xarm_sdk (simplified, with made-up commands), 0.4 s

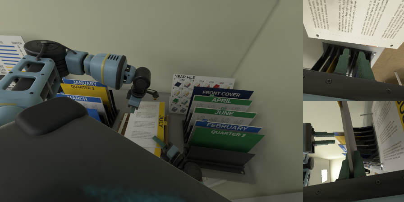R 331 150 150, 26 96 -2, 8 -4 -100, 5. L 382 316 239, -11 28 -95, -94 -35 1, 21. Base. Head 30 45. Camera 102 41 681, 61 35 -71, 50 -87 0
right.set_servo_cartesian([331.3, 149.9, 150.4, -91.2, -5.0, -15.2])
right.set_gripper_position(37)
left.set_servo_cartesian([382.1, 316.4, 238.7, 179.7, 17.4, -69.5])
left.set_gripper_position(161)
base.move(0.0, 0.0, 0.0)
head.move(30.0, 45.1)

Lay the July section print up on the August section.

right.set_servo_cartesian([323.6, 151.4, 114.9, -89.9, -0.4, -17.2])
right.set_gripper_position(0)
left.set_servo_cartesian([380.1, 312.1, 207.9, 180.0, 17.5, -67.7])
